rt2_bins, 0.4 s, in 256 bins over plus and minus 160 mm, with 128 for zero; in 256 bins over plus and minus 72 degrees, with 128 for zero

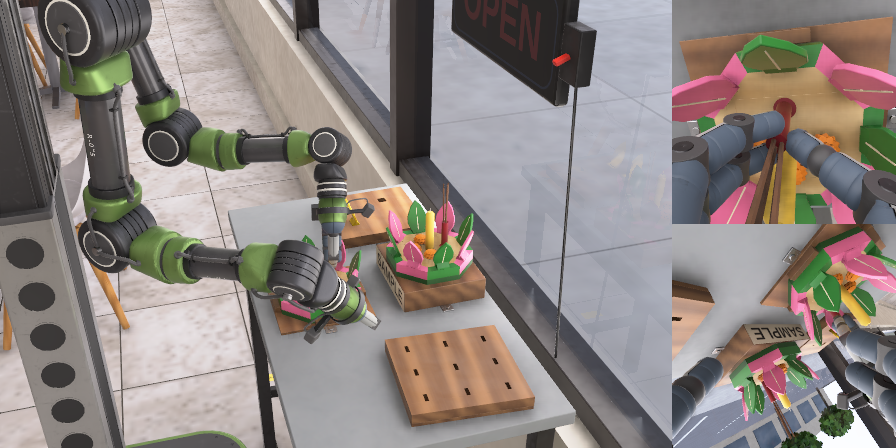R 419 -294 165, 26 74 -62, -68 59 42, 78, tips 0 -48 146, 12 47 147, -12 47 147. L 451 -44 101, -1 8 -100, -19 -98 -8, 1, tips 0 9 145, 12 -8 146, -12 -10 146. Base. Camera 159 -1406 986, 19 85 -50, 97 -24 -4

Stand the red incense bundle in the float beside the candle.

0 128 128 128 128 128 128 95 128 128 128 128 128 128 128 128 128 128 128 128 128 128 128 234 128 139 131 128 118 130 128 117 131 128 128 128
